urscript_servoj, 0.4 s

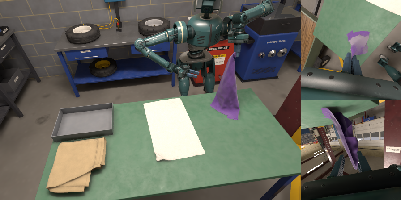R joints 29 84 -75 134 -111 -28 164, 362 -159 993, 64 77 1, -77 64 -1, 37. L joints 134 14 -108 85 -68 81 -7, 499 24 1209, 38 0 -93, -89 -30 -36, 3. Torso joints 406. Base. Camera 1434 -639 1823, -72 8 -69, 16 99 -5
servoj([0.5075, 1.4631, -1.3100, 2.3369, -1.9387, -0.4942, 2.8542]) # right
rq_move(170) # right
servoj([2.3319, 0.2497, -1.8779, 1.4807, -1.1843, 1.4053, -0.1276]) # left
rq_move(249) # left
set_torso([0.406])
set_base([0.000, 0.000, 0.0000])

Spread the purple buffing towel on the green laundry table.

servoj([0.5076, 1.4632, -1.3103, 2.3365, -1.9396, -0.4948, 2.8550]) # right
servoj([2.3623, 0.2454, -1.8767, 1.5147, -1.1482, 1.4136, 0.0604]) # left
rq_move(252) # left
set_base([0.000, 0.000, 0.0004])
